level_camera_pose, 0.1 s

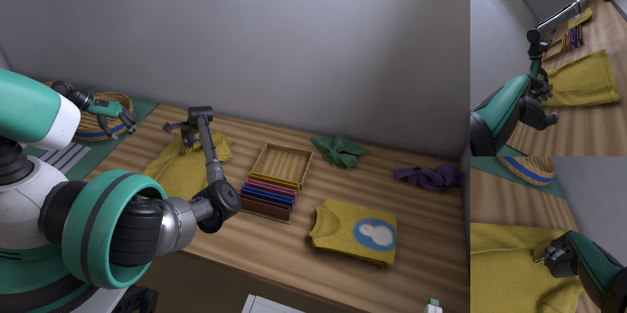R -185 803 1002, 0 100 0, -44 0 90, 0, tips 17 50 119, 23 58 125, 4 53 124, -12 52 122, -28 54 109. L -385 687 929, 18 98 2, -98 18 -10, 34, tips 15 -22 124, 21 -71 125, 4 -72 125, -13 -72 122, -28 -74 109. Base. Camera 1680, -2 65 76, 100 3 0
R454701501500600500456500590000t500500500i500500500m500500500r500500500l500500500 L404672482518598502402518490034t500500500i500500500m500500500r500500500l500500500 B500500500

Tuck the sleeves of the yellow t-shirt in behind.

R456703500500600500454500589000t501519489i497482492m500494497
